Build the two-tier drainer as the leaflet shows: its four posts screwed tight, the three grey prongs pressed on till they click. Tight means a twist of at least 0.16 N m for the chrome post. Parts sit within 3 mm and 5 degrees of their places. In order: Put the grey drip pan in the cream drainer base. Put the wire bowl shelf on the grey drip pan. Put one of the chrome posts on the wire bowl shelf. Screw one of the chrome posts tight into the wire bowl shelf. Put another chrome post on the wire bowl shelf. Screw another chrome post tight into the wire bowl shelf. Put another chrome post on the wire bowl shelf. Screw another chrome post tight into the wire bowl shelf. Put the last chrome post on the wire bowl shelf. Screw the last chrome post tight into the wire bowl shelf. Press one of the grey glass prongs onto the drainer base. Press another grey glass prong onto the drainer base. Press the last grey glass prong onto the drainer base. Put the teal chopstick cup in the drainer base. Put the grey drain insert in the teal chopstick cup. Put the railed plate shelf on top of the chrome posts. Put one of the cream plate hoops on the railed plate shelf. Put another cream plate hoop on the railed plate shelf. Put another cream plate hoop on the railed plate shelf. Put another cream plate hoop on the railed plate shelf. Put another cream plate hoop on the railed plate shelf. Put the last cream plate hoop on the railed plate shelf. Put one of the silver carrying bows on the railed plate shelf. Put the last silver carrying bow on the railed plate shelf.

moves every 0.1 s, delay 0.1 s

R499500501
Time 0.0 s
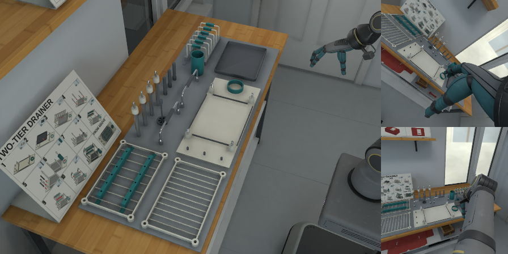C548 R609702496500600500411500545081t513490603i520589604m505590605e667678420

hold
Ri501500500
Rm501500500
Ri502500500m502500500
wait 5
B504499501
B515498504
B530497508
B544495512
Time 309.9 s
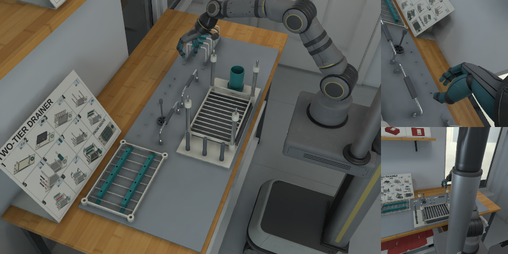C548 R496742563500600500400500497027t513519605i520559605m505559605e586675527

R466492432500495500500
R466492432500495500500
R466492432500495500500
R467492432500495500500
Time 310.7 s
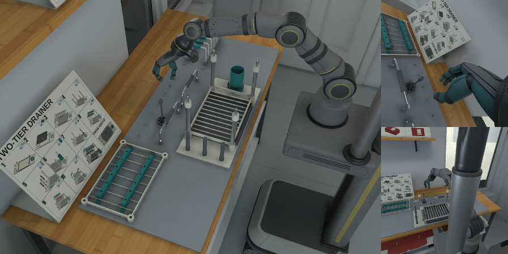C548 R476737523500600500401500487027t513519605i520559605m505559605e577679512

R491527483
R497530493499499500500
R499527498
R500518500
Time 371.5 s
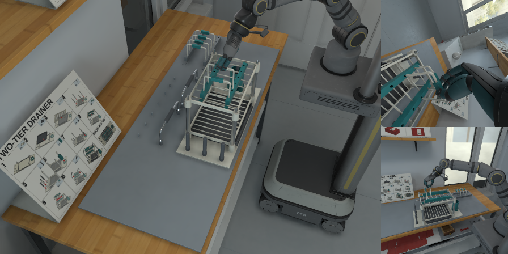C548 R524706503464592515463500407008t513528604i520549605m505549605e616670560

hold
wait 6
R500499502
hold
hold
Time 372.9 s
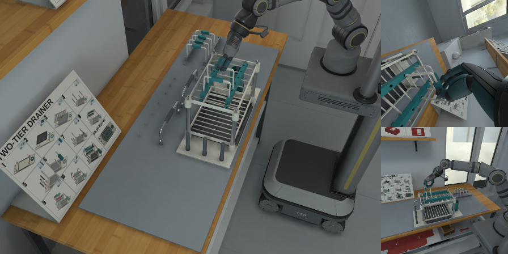C548 R524706503462592514464499407008t513528604i521549605m505549605e616670560

R502501503498499503500
R501502502498499503500
R501504502
R500505502
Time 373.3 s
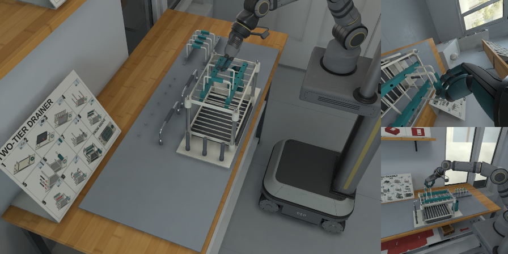C548 R524706503460591512465497406008t513528604i521549605m505549605e618668562

R500505502499500501500
hold
hold
hold
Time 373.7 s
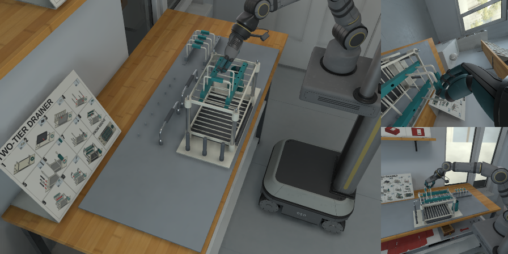C548 R524708503458590511465495406008t513528604i521549605m505549605e619668562

hold
R500504501
R501508502
R501512502
R501513503t501505499
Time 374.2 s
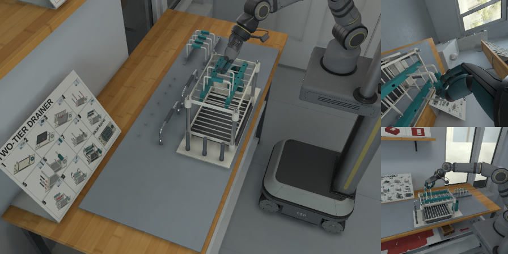C548 R524709503458590511465495406008t513528604i521549605m505549605e619668563

R501509503t500502500i500499500m500499500
R501505503t500499500i500501500m500501500
Rt500499500i500502500m500502500
Rt500498500i500502500m500502500
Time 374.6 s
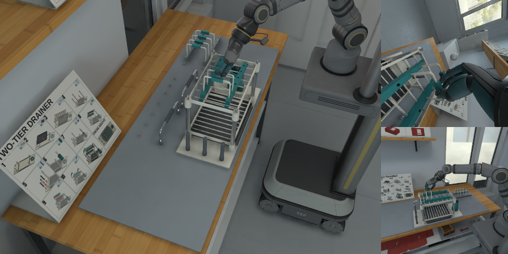C548 R525712504458590511465495406011t513527604i521550605m505550605e619667563

Rt500498500i500502500m500503500
Ri500503500m500503500
hold
hold
Rm500501500
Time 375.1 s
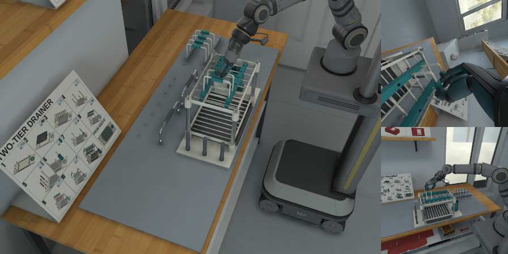C548 R525712504458590511465495406016t513525604i521553605m505554605e619667563

Ri499501500
R500497502t500497500i499503500m500502500
R500485503m500502500
R501473507t500498500
R505469520500500499500
R509473537500500498500
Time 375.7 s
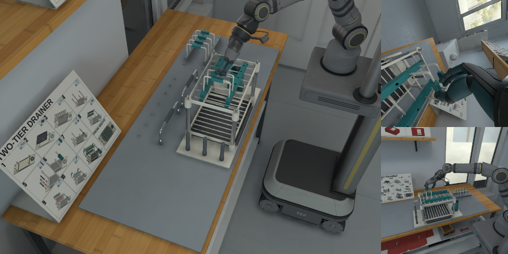C548 R525710504458590511465495406021t513522604i520556605m505556605e619667563

R514482555501500497500
R517491567501501497500
R518497574501501496500
R519500576500501496500
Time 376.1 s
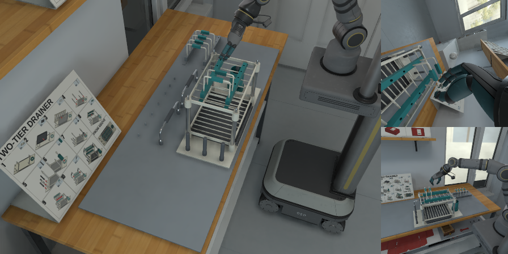C548 R528703517460591511465496406022t513522604i520557605m505556605e625663569

R519500577500500496500
R519501578500500496500
R519501578501500496500
R517503578501500496500
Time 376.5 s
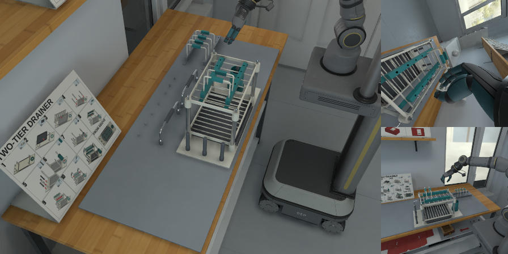C548 R534703540463592511464497407022t513522604i520557605m505556605e634659574

R513507578501501496500
R508511577
R502517576
R497522575500500498500
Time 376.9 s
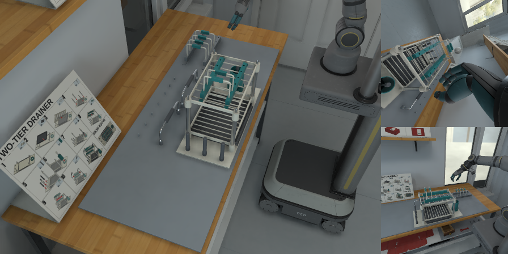C548 R538705563467593512464499407022t513522604i520557605m505556605e638658577

R492526574
R488528574e471512520
R487530574
R487531573
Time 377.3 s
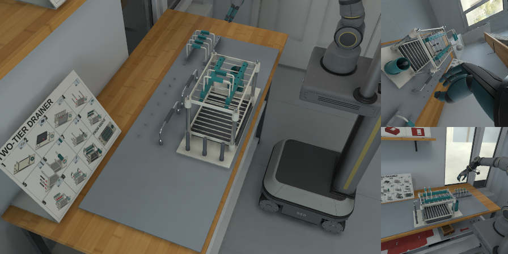C548 R536712585468594512464500407022t513522604i520557605m505556605e632660583

R487531573
R487531573
R486531572
R484533570
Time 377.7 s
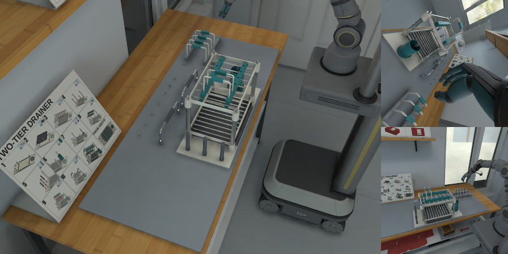C548 R532720604468594512464500407022t513522604i520557605m505556605e622667591

R480537562
R475543552
R471548539
R469551528
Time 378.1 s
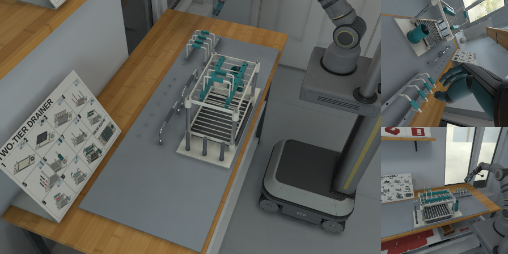C548 R526731627469594512464500407022t513522604i520557605m505556605e612679602

R473549517
R479544510
R487537505
R493530503
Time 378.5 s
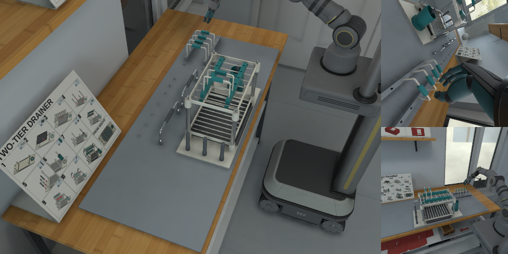C548 R518746634469594512464500407022t513522604i520557605m505556605e603697609

R497520501
hold
hold
hold
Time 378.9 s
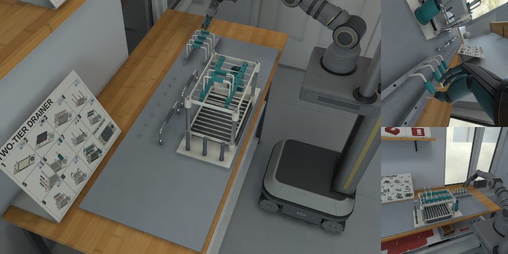C548 R516754634468594512464500407022t513522604i520557605m505556605e602701610

hold
hold
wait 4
R500508499
R500516498
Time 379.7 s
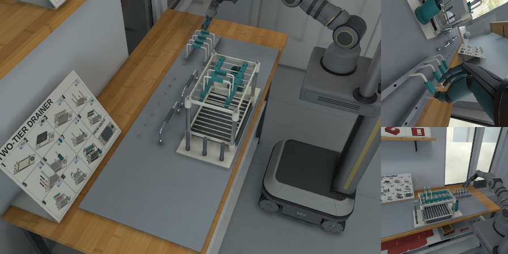C548 R516754634468594512464500407022t513522604i520557605m505556605e602701610

R500522498
R500522498501500500500
R501516499
hold
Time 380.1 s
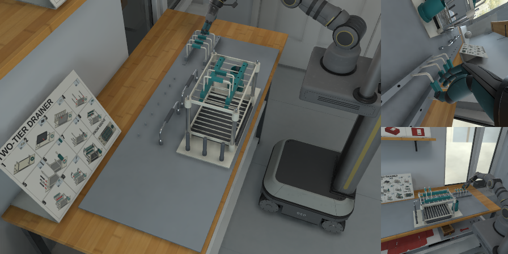C548 R516760634468594513464500407022t513522604i520557605m505556605e601702610

hold
Rt500503500i500498500m500497500
Rt500505500i500495500m500495500
Rt500505500
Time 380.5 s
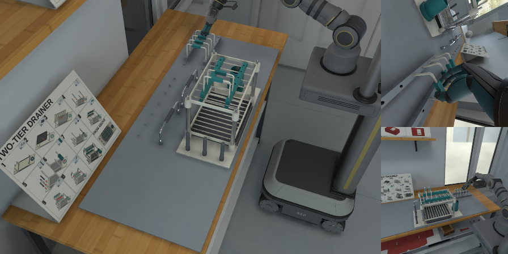C548 R516762634468594513464501407021t513523604i520556605m505556605e601702610

Rt500504500i500495500m500495500
Rt500504500i500495500m500495500
Rt500504500i500495500m500495500
Rt500499500m500501500
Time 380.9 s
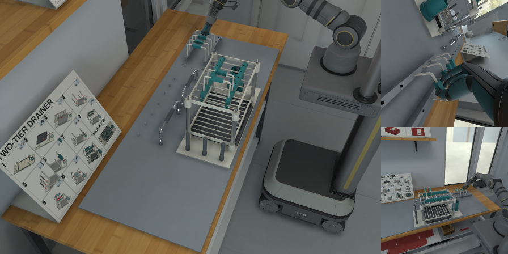C548 R516762634468594513464501407010t513527605i520550606m505549606e601702610

Rt500505498i500499499m500498498
Rt501510497i499498499m500497498
Rt501513496i499496498m500495498
hold
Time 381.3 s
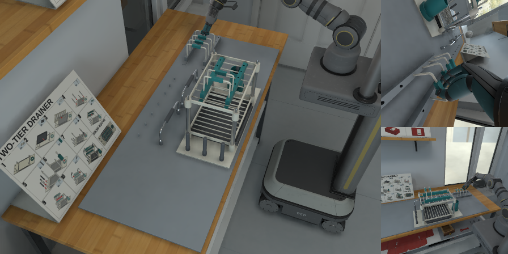C548 R516762634468594513464501407008t513528604i520549605m505549605e601702610

Ri499494498m499494498
hold
hold
R500486500
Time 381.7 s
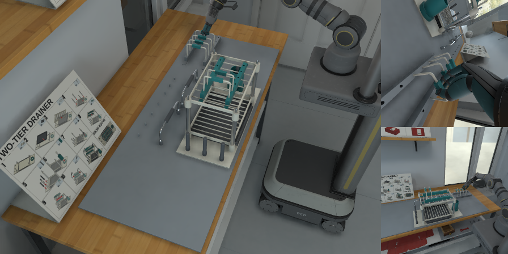C548 R516762634468594513464501407008t513529604i520549605m505549605e601702610

R501472500
R504458499
R510451496
R519444492
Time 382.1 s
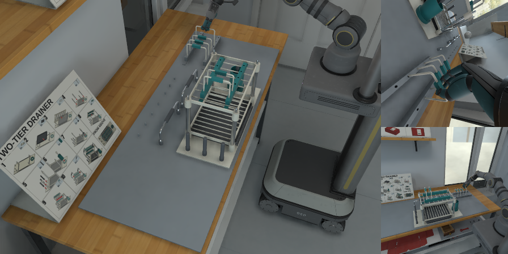C548 R516754633468594513464501407008t513529604i520549605m505549605e602700610

R527440487e524446481
R531441478
R531444469
R526451457
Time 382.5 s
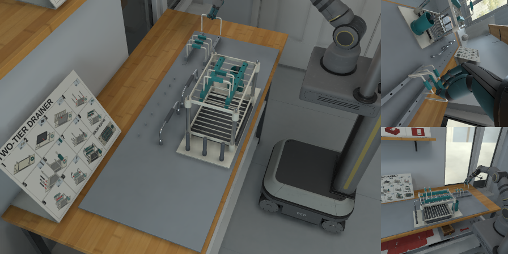C548 R524737629468594513464501407008t513529604i520549605m505549605e608685605

R522457447
R518463438
R516466433
R515467431
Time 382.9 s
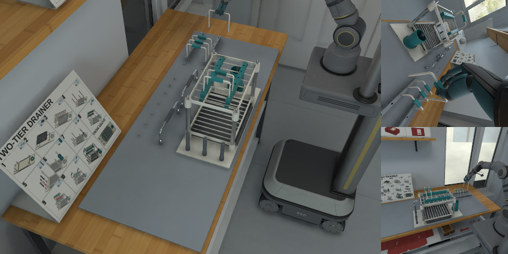C548 R530724614468594514463501407008t513529604i520549605m505549605e618671595

R514468431
R514468431
R514469431
R514469430
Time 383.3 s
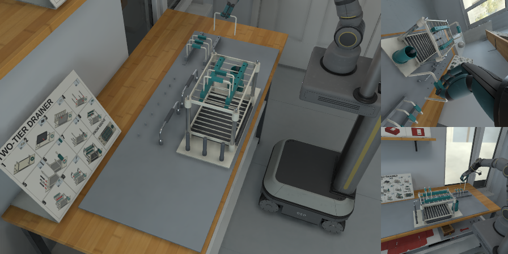C548 R535714593468594513464501407008t513529604i520549605m505549605e628662585

R513470430
R509473429
R505477429
R499483428
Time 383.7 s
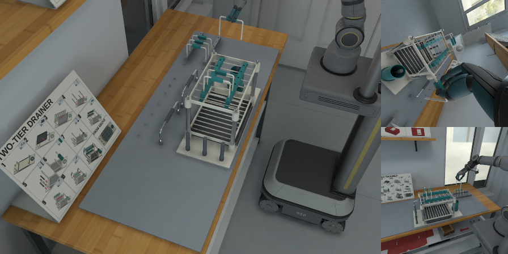C548 R538706571468594514464501407008t513529604i520549605m505549605e636659579

R494488427
R489493427
R485496426
R483499425
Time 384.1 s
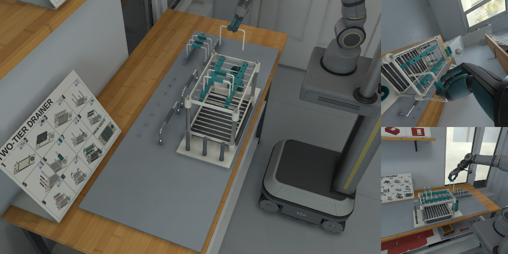C548 R537702549469594514464501407008t513529604i520549605m505549605e637659575

R482500425
R482500426499500501500
R483500430
R486502440
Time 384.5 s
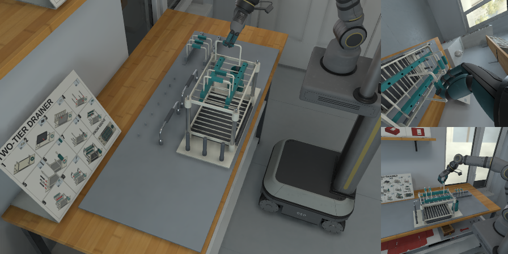C548 R532702529469594514464502407008t513529604i520549605m505549605e628662571

R489505452
R493510469
R496513483
R498511494
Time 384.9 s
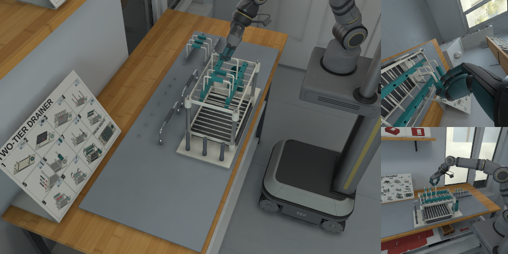C548 R528704512468594513464501407008t513529604i520549605m505549605e620666565

hold
hold
hold
R500500501t500510497
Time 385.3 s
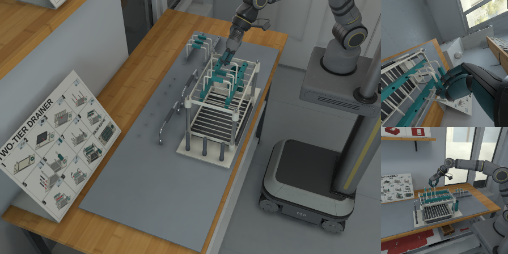C548 R528706511468594513464501407008t513529604i520549605m505549605e620667565

hold
hold
hold
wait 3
R500499502
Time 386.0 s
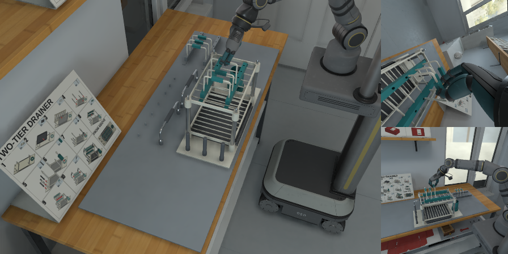C548 R528706511468594513464501407008t512529604i520549605m505549605e620667565

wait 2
R501499503501499501500
R501501504501498501500
R501504504501498502500
R501507503
R501506502
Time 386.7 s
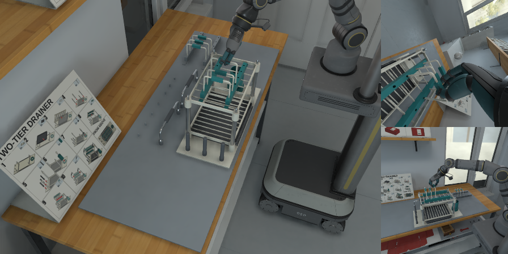C548 R528707512467593513465501406008t512529604i520549605m505549605e620666565

hold
hold
hold
hold
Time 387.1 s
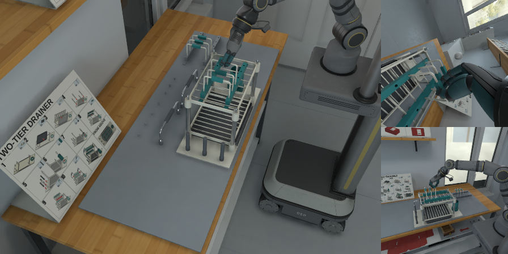C548 R528709512466593513465501406008t512529604i520549605m505549605e621666566

R500504502
R500508502
R501511503
R501512503t500508498i500496499m500496498
R501509503t500503499i500499499m500499499
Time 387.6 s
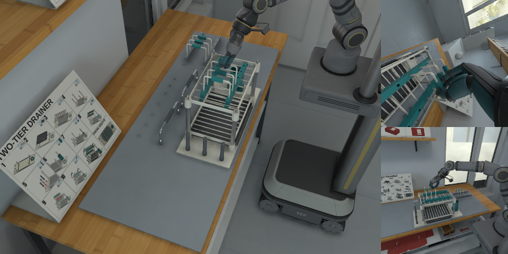C548 R528711512466593513465501406008t512529604i520549605m505549605e621666566

R501505503t500499500i500501500m500501500
Rt500499500m500501500
Rt500498500i500502500m500502500
Rt500498500i500503500m500503500
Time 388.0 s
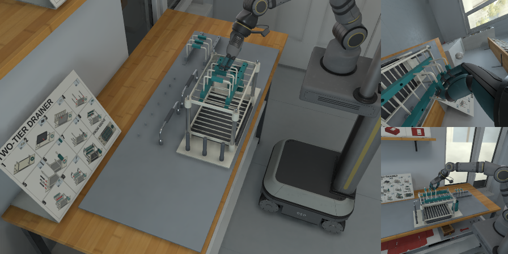C548 R528713512466593513465501406011t512527605i520550605m505550605e621666566

Rt500497500i500503500m500503500
Rt500498500m500503500
hold
Ri500501500
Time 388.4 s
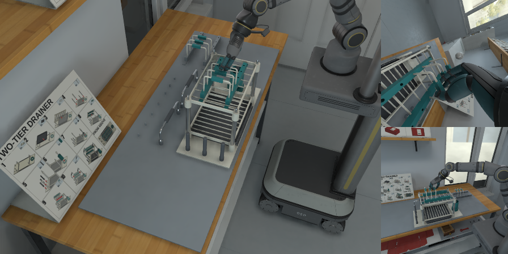C548 R528713512466593513465501406017t512524605i520553605m505554605e621666566

hold
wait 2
R500486503t500498500i500502500m500502500
R501473506
R504468519
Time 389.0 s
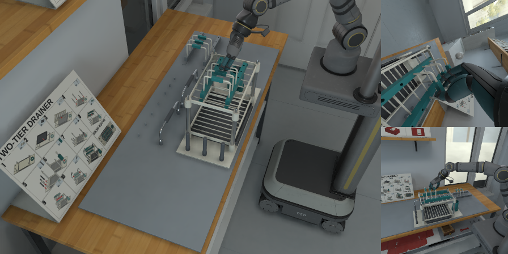C548 R528712512466593513465501406018t512524605i520555605m505555605e621666566

R508472535500500499500
R512482553
R514490566
R516496572499501499500
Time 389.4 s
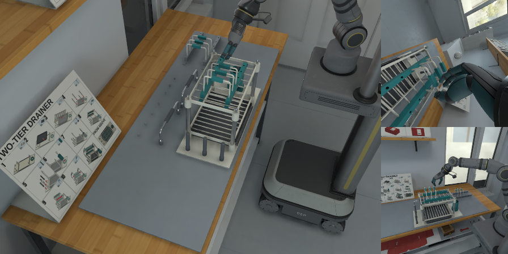C548 R530704520466593513465501406021t512522605i520556605m505556605e624663569

R517499575
R517501576
R516502577499501499500
R513505576
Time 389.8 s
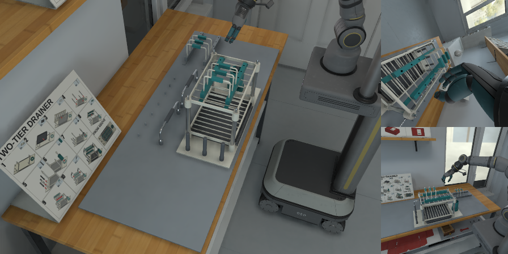C548 R534703542467593513465500406022t512522605i520556605m505556605e634660575

R509508575
R503513573
R497519572500500499500
R491524571
